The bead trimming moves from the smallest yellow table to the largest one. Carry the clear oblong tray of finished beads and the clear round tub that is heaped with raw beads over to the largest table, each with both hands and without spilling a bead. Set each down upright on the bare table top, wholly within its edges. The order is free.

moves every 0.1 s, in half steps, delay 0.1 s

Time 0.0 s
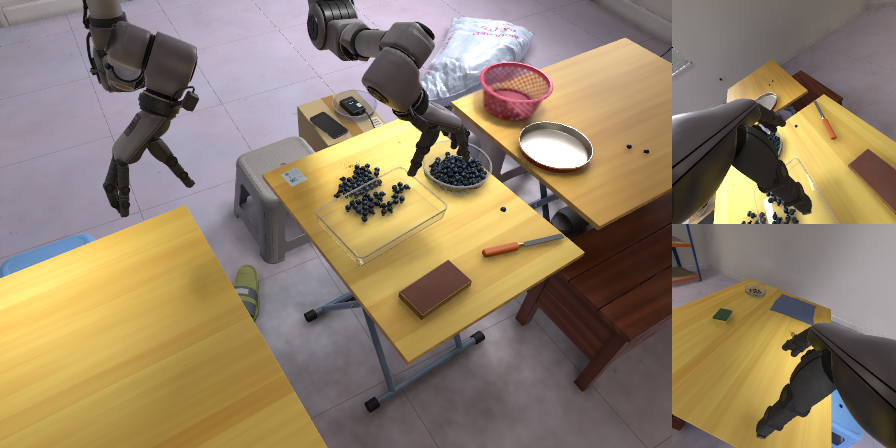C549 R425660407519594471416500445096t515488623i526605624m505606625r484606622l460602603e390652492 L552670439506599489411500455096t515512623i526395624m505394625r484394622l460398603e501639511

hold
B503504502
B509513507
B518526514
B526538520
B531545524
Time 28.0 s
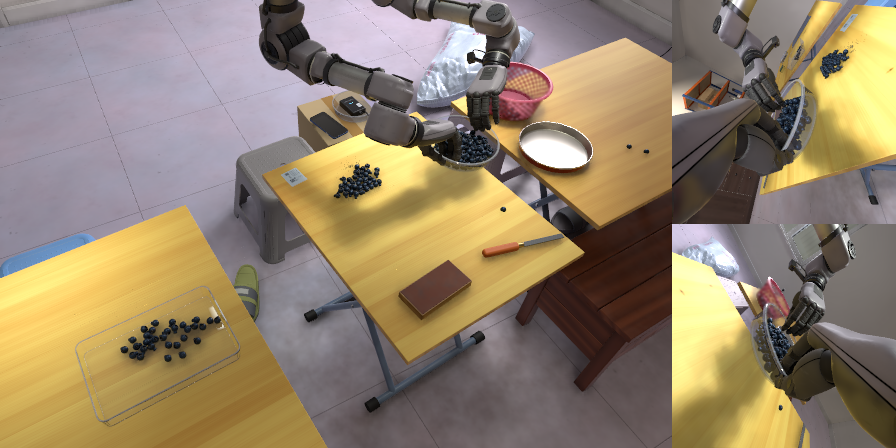C549 R564700476547588492563473573000t514541624i521553625m505554625r488557621l471549609e474653517 L591700507514589456563527573000t515458624i521446625m505444626r488442621l471450609e537652589

B498493497
B496486494
B494479491
B492472488
Rt508538477m500488493r500495498 B490465484
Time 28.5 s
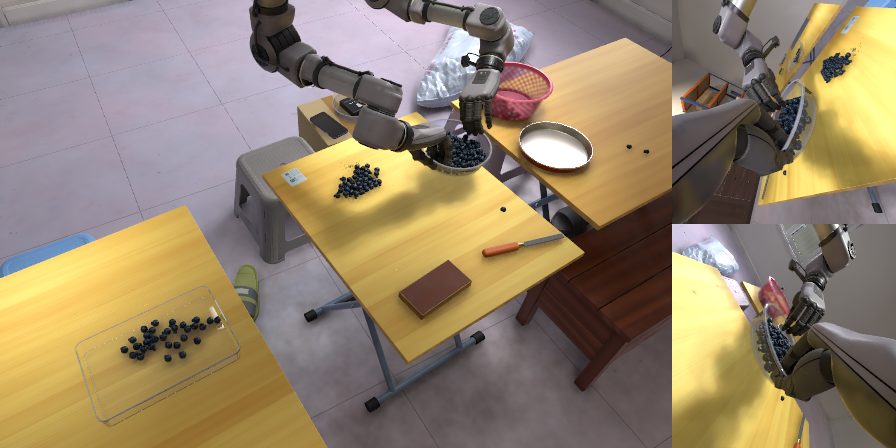C549 R558700472546588491564473572000t514541624i521553625m505554625r488557621l471549609e469653515 L586700503513589455565526572000t515458624i521446625m505444626r488442621l471450609e533652585

B488460482
B486453479
B485449477
Lt508462478r500505498 B484444475
B483440473
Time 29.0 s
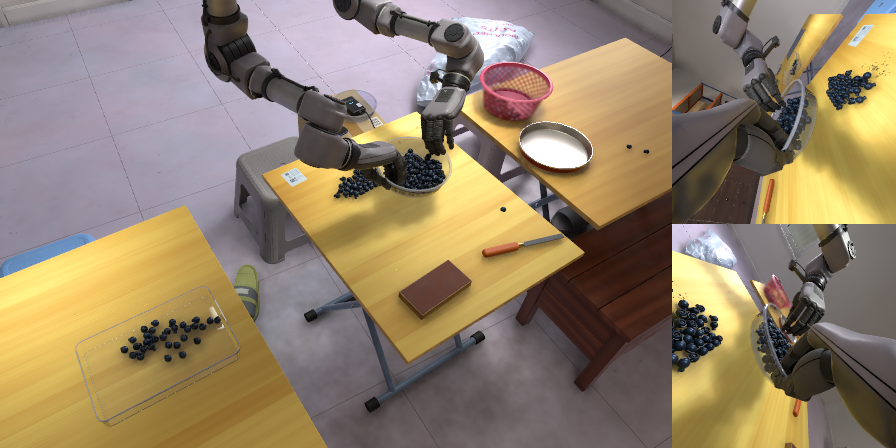C549 R528700454546588488570473566000t515541624i521553625m505554625r488557621l471549609e445653505 L558700482509589454570527566000t515458624i521446625m505444626r488442621l471450609e514652571

B481437472
B480434471
B479431469
B479431469
B479429468
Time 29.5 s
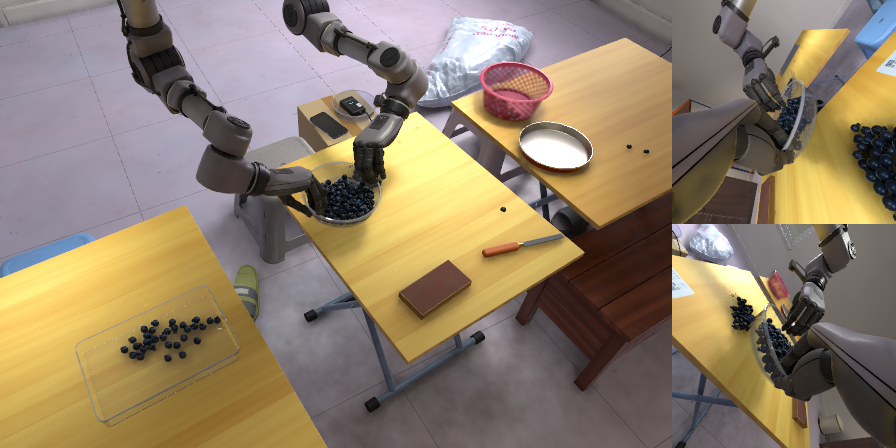C549 R485700433544588483577473558000t515541624i521552625m505554625r488557621l471549609e409653494 L517700458504589454577526558000t515458624i521446625m505444626r488442621l471450609e485652551

B479430468
B480432470
B480434471
Rt509538478 B481436471
B482440473
